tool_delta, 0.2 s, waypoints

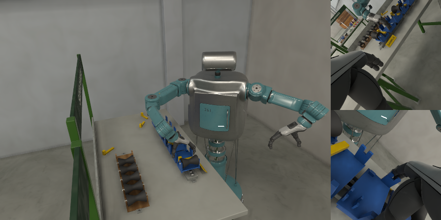R 58 772 1082, 0 100 1, 95 0 31, 96, tips 14 -10 123, 20 113 120, 4 106 125. L 547 659 953, 0 100 0, 100 0 -4, 96, tips 15 22 118, 21 -115 119, 5 -115 120. Base. Camera 849, -2 42 91, 100 5 0

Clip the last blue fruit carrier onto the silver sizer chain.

R500503496499500500493t501515502i500484505m500489501 L500500499t500500500i500500500 B500500500
